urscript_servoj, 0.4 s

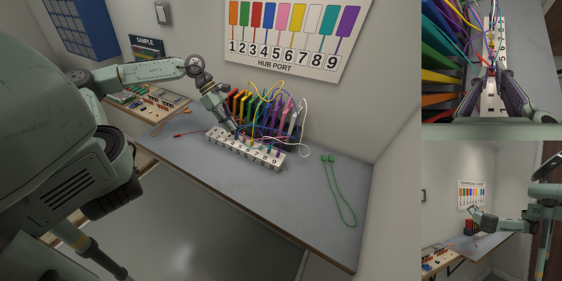R joints -73 101 86 111 -135 -66 -122, 668 -29 93, 1 -64 -77, -100 -1 0, 15. Torso joints 586. Base. Camera 168 -330 534, 58 47 -66, 60 -80 -4
servoj([-1.2719, 1.7575, 1.4949, 1.9387, -2.3491, -1.1538, -2.1323])
rq_move(223)
set_torso([0.586])
set_base([0.000, 0.000, 0.0000])

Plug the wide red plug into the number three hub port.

servoj([-1.2850, 1.7458, 1.4973, 1.9286, -2.3453, -1.1697, -2.1135])
rq_move(242)
